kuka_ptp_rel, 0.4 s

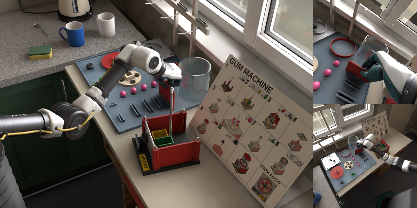R joints 55 13 59 3 -72 23, 697 -365 91, 12 13 -98, 89 -45 5, 1, tips 15 39 124, 21 56 125, 4 54 123, -10 40 66, -21 39 59. Torso joints 362. Base. Camera -264 -908 969, 64 39 -66, 52 -85 0

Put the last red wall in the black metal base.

PTP_REL {A1 0.86, A2 0.03, A3 0.25, A4 -0.04, A5 -1.09, A6 -0.13}
GRIP(0.0)
SET_thumb({thumb_x -0.1, thumb_y 5.1, thumb_z -1.5})
SET_index({index_x -0.2, index_y -1.8, index_z -0.9})
